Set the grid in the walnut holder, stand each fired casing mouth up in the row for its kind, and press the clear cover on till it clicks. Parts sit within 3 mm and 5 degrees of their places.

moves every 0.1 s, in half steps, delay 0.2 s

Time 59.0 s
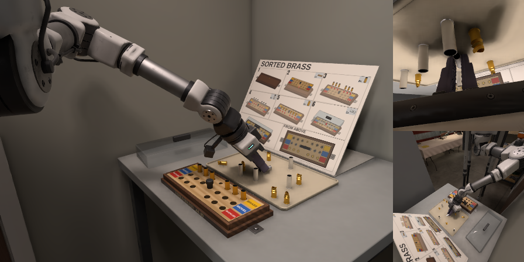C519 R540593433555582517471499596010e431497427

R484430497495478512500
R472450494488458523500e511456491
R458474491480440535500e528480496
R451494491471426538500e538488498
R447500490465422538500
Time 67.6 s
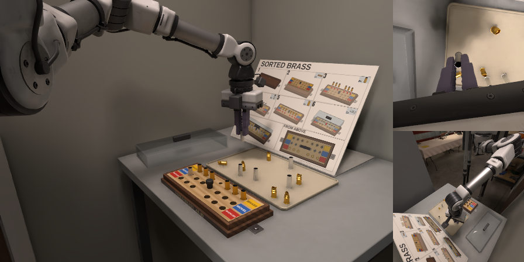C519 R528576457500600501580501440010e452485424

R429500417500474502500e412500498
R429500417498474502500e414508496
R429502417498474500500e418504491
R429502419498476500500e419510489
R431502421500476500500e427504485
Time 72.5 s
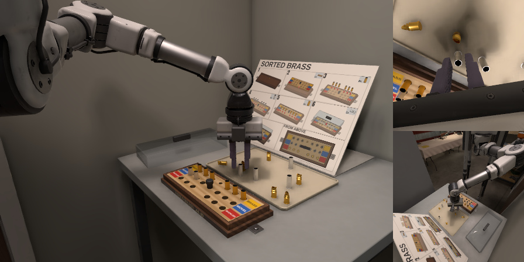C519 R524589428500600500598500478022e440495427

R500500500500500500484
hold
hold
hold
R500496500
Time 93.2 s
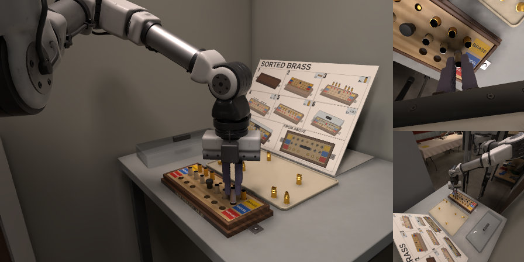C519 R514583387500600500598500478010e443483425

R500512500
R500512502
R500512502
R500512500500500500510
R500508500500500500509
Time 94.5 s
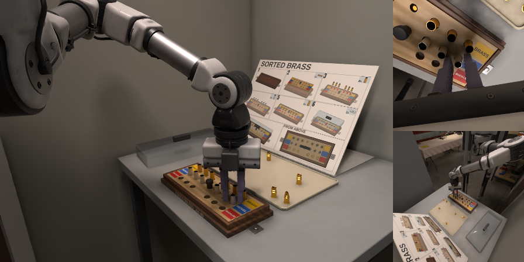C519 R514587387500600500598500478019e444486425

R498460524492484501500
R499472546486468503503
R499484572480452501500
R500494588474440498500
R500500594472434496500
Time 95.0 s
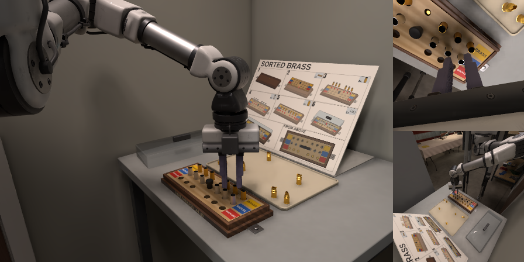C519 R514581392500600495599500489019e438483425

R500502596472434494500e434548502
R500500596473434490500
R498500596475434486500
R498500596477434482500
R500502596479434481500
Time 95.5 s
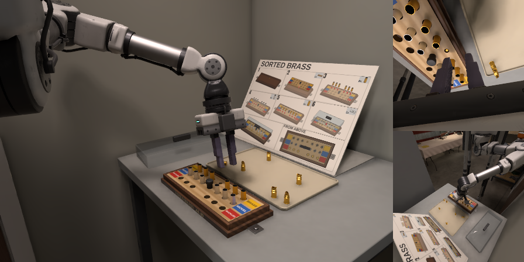C519 R514580415513596474590500544022e421493425

R500502596481434479500
R500504592485438479500
R499516574489450481500
R499530550493464486500
R500540526497480492500
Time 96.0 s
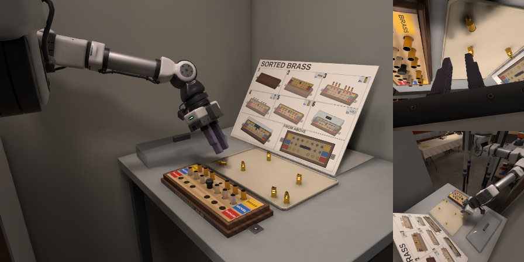C519 R513580440544586474551500586022e407504422

R499542510
R500528500
hold
hold
R500500500
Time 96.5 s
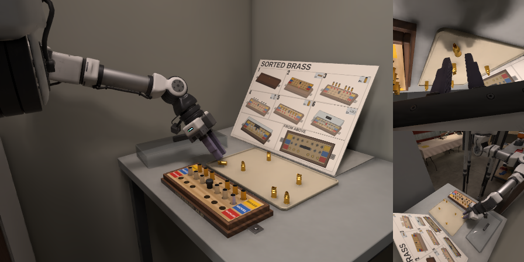C519 R513589447554582479536500593022e404511421

R500502500
R500510500500498500500
R500516500500494500500e496512498
R500520500
R500520500500498500484
R500514500
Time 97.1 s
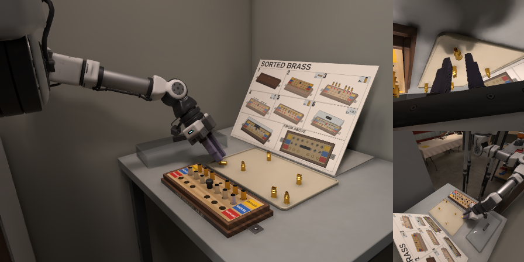C519 R513591446554582481535500594022e404512421

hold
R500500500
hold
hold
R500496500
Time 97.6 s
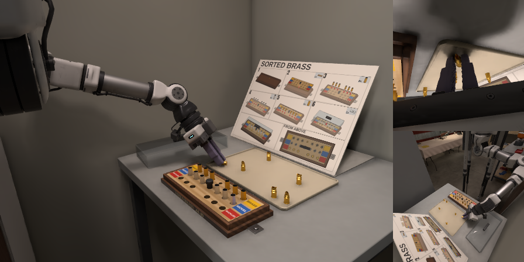C519 R513594446554582481534500594011e404514421

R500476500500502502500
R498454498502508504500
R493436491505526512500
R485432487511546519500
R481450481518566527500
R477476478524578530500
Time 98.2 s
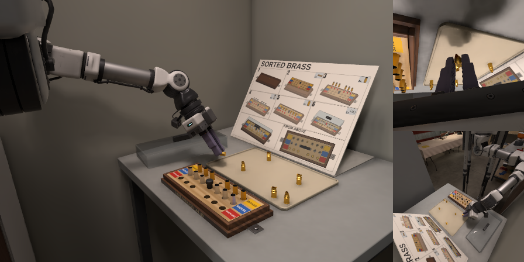C519 R512584446547585477545499590012e405508422

R476492474528584528500
R474498476532584524500
R474500476537584518500
R474500476541584515500
R474500476542584507500
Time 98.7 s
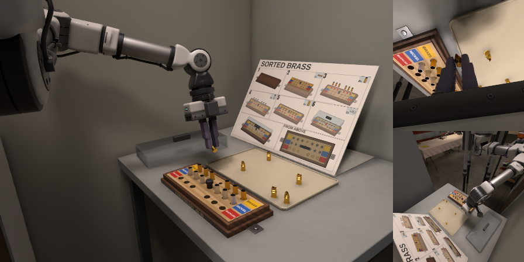C519 R506579440509598481592499540011e417495425

R475500476540584501500e479462485
R474500476540584495500e457470479
R474500476539584489500
R474500476535584482500
R474500476532584476500
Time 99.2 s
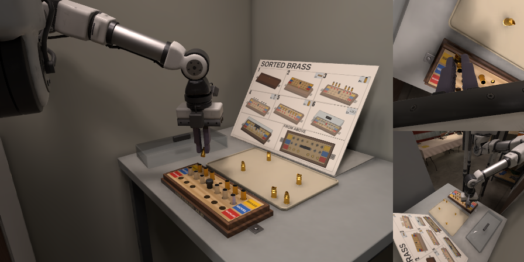C519 R499578434505599514594500466011e415484421

R474500476528584470500e389504447
R475500476524582468500e390506439
R479500479518574469500e416496442
R481502479512566471500e449474451
R483502481506558472500e490442467
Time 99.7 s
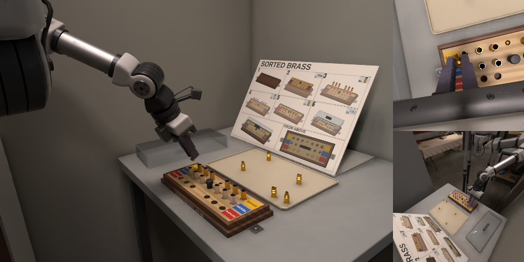C519 R493578428542588522546500411011e391483410

R487500487503544478500e513442483
R492498499503528484500e487498487
R494500498503524488500e441572480
R492500495501524488500e422612473
R493498491501526488500e430614469
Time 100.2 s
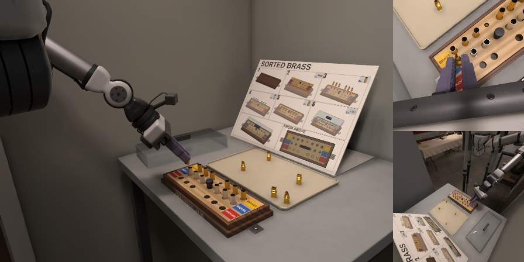C519 R489579425564577505509500400011e385475402

R492500493501526488500e448608471
R493502491499530486500e460610471
R487510489495542480500
R483516485494556474500
R485526485494552476500
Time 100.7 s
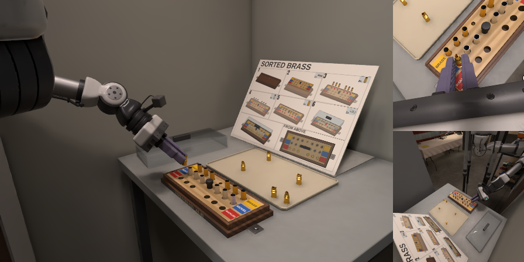C519 R487579422571569489485500401011e369503394

R491534487495536484500
R495530492497520492500
hold
hold
hold
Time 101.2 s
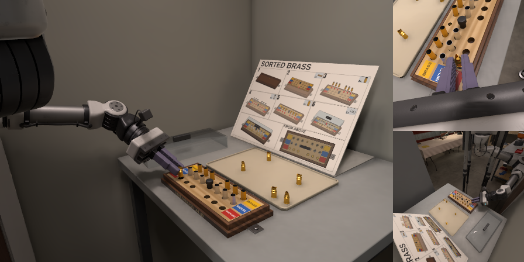C519 R484585419573556462454500411011e369529391

hold
R502502502
R502504502
R502506502
R500508500
R500510500
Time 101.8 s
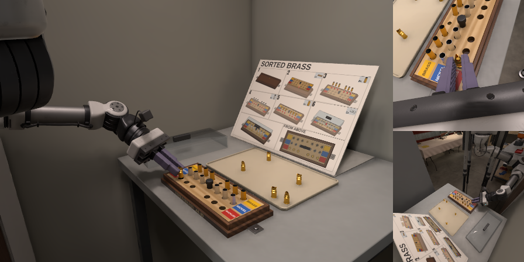C519 R485586419573557462454500411011e370530392

R500508500
R500504500
hold
hold
R500500500500500500510
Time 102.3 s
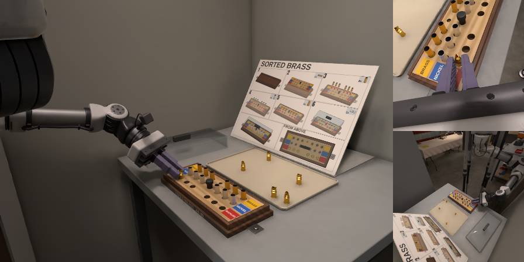C519 R485588420573557462454500411011e370531392

R500500500500500500508
hold
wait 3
R500494500
R502476500
R510462505502502504500
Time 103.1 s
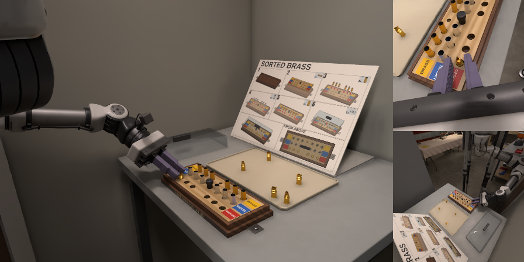C519 R485588420573557462454500411019e370531392

R531462516507508514500
R556474528513514523503
R580488537518518529500
R591498542522522532500
R597500544526522534500
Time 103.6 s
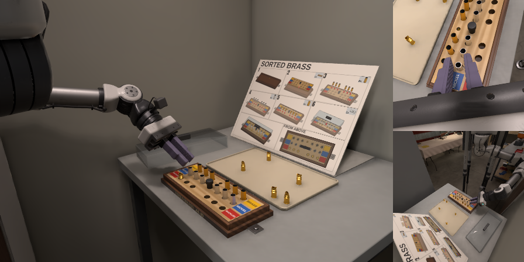C519 R492580424563567461448499415019e376521401

R597500546528522534500
R595500546530522532500
R595500544530522532500
R597500544530522530500
R599498547532522528500
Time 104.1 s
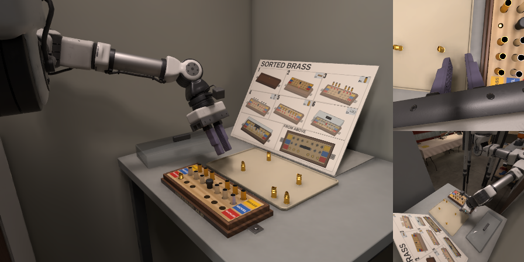C519 R517580435533589469432500427022e411504424

R597500548534522528500
R593502546534522526500
R582512539531520522500
R560522530525516516500
R531534518515508509500
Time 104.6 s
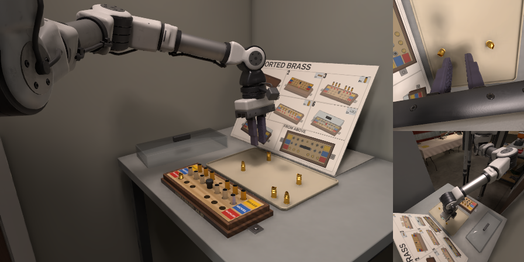C519 R542580447505600492419500442022e451496427

R509538509
R498526504502500500500
R498510502
hold
hold
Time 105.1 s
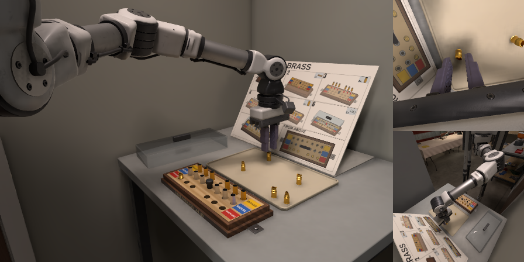C519 R548587450499600501416500447022e465500424

R500512500
R500524500
R500530498
R498526498
R498516500
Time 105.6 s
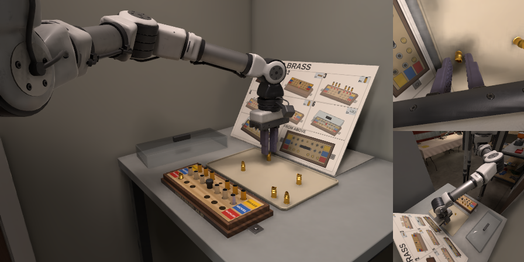C519 R548590450500600501416500446022e466502424

hold
hold
R502500500500500500484
hold
hold
hold
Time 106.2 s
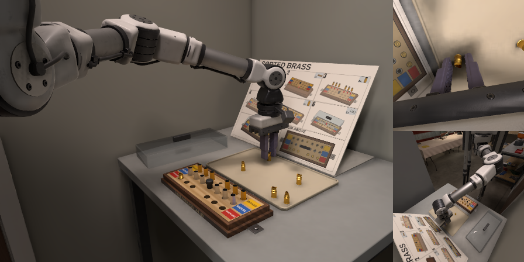C519 R547592450499600501416500446022e466503424

R498496498
R498480498
R494458496
R479440489
R457438477e452440505
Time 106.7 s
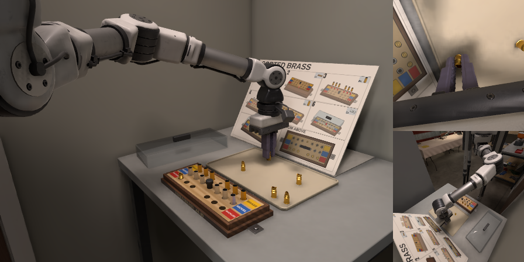C519 R547591450499600501416500446011e466502424

R436456462
R421478453
R411494446
R409498446
R409500444
